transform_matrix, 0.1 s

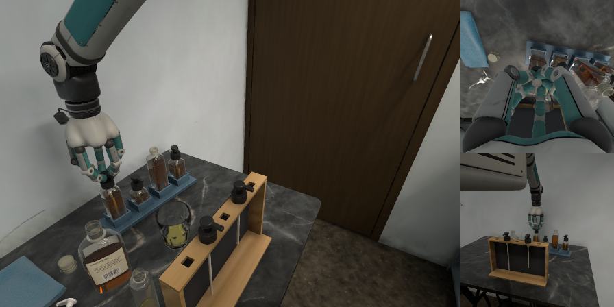R 754 145 164, 0 0 -100, -69 -72 0, 14, tips 0 -16 145, 13 -9 146, 13 7 145, -1 14 145, -15 -1 145. Base. Camera 221 346 518, 53 -67 -53, -78 -62 0
matrix: 0.722 -0.692 0.003 0.754 -0.692 -0.722 0.004 0.145 0.000 -0.005 -1.000 0.164; gripper: 0.014; thumb: 0.000 -0.016 0.145; index: 0.013 -0.009 0.146; middle: 0.013 0.007 0.145; ring: -0.001 0.014 0.145; little: -0.015 -0.001 0.145
base: 0.000 0.000 0.000

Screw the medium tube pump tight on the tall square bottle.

matrix: 0.779 -0.627 0.002 0.755 -0.627 -0.779 0.003 0.144 0.000 -0.003 -1.000 0.163; gripper: 0.000; thumb: 0.001 0.002 0.134; index: -0.006 0.015 0.128; middle: -0.012 -0.002 0.130; ring: -0.004 -0.017 0.128; little: 0.012 -0.014 0.129
